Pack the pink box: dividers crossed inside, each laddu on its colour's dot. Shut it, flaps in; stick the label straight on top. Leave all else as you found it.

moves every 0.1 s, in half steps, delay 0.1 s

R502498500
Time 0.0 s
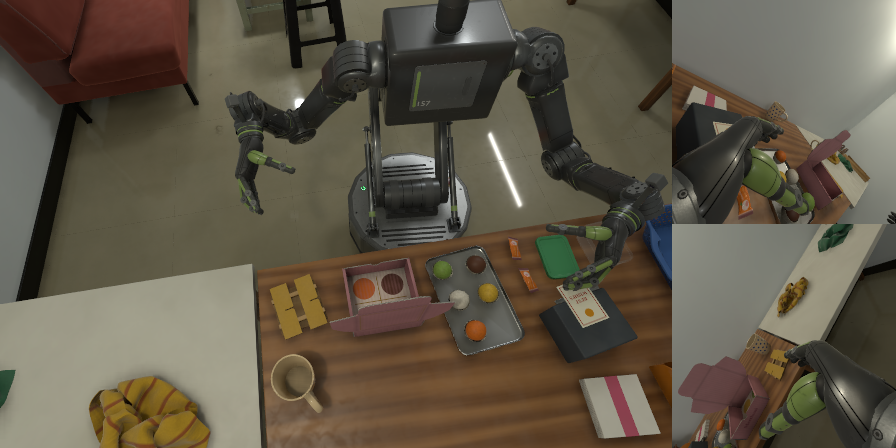C563 R454683365574517435433528432096t515488623i521606624m504606625r487607622l472604602e458730451 L601684320401513497498508600096t515512623i521394624m504394625r487393622l472396602e645727406

R502496500 L500496500
R500486500e500488500 L502488500e500488500
R500474500e500474500 L502476500e500474500
R502464500e502464502 L502464500e500464500
R502456500e498458500 L500456500e502458500
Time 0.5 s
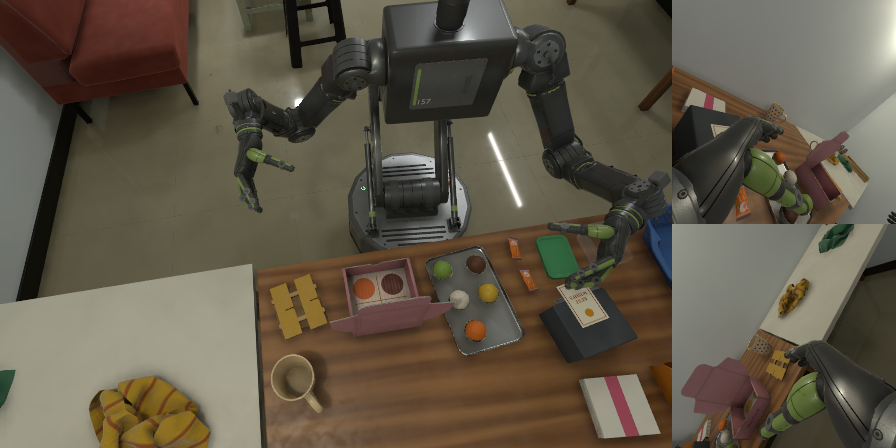C563 R454679365574517435433528432096t515488623i521606624m504606625r487607622l472604602e458725451 L601680320401513497498508600096t515512623i521394624m504394625r487393622l472396602e646722406

R502446500e491452496 L500446500e503454495
R500450500e493456497 L502450500e501456496
R500458500e500460500 L502458500e500460500
R502458500e502460500 L502460500e500460500
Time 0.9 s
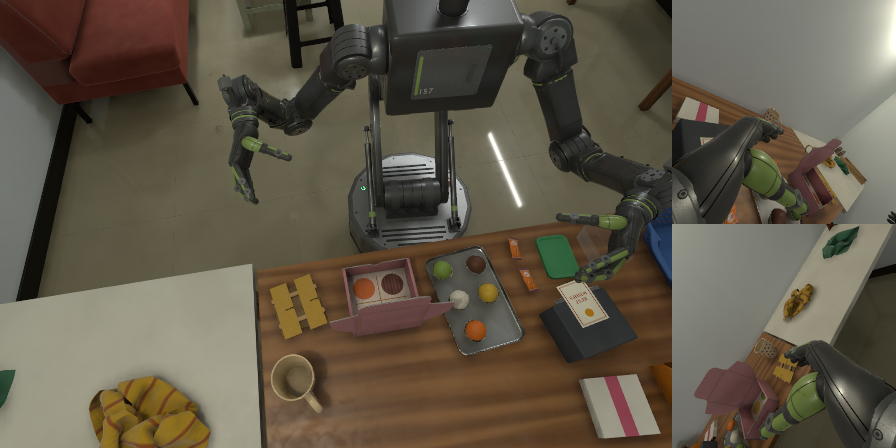C563 R454669365574517435433528432096t515488623i521606624m504606625r487607622l472604602e457716451 L601670320401513497498508600096t515512623i521394624m504394625r487393622l472396602e646712405

R502458500e500460500 L500458500e500460500
R502460500e502460500 L500460500e500460500
R500458500e502460500 L502460500e500460500
R500456500e500458500 L502458502e500460500
